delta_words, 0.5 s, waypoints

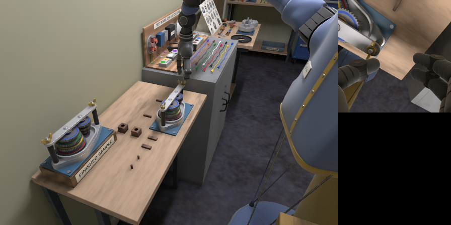R 72 516 1026, -1 100 0, -13 0 99, 54, tips 0 -37 166, 15 40 169, -15 40 169. Base. Camera 656, 0 58 81, 100 0 0

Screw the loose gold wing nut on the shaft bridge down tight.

R left 33 down 2 near 21 tipaway 0 open 1t500497500i500496494m500496494 B500500500
